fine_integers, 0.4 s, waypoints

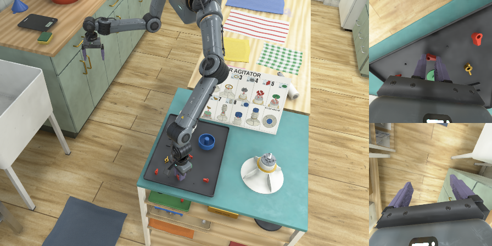R 529 -203 73, 8 13 -99, 97 -23 4, 94. L 331 712 27, 0 0 -100, 31 -95 0, 24. Base. Camera 638 1391 1238, -28 -60 -75, -93 37 4
52911,-20333,7265,-24153,-19145,-2137,9400,33086,71199,2680,31019,4875,-75,2364,0,0,0

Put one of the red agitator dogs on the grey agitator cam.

52879,-20325,7274,-24153,-19143,-2137,9400,30437,72078,8153,30517,7527,-26,1582,8,-6,-3
